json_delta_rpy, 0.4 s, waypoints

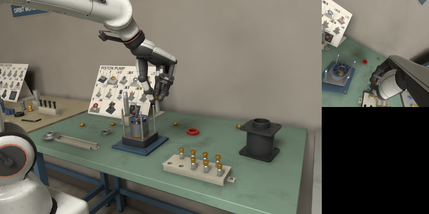R 490 -148 233, -1 -2 -100, 95 -31 0, 5, tips 21 52 176, 33 78 178, 9 78 178, -15 61 79, -31 59 72. Base. Camera -209 -585 432, 82 49 -28, 50 -86 -5

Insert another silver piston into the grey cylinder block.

{"arm": {"position": {"x": 51.4, "y": 99.5, "z": -20.8}, "rotation": {"roll": 0.4, "pitch": -0.1, "yaw": 1.9}, "grip": 0.00, "thumb": {"thumb_x": 0.9, "thumb_y": 9.2, "thumb_z": -2.5}, "index": {"index_x": -1.4, "index_y": -5.8, "index_z": -2.0}, "middle": {"middle_x": -0.2, "middle_y": -4.5, "middle_z": -1.7}, "ring": {"ring_x": -0.3, "ring_y": 0.0, "ring_z": 0.1}, "little": {"little_x": 0.6, "little_y": -0.1, "little_z": 0.0}}, "base": {"forward": 0.1, "left": -0.1, "turn_left": 0.0}}
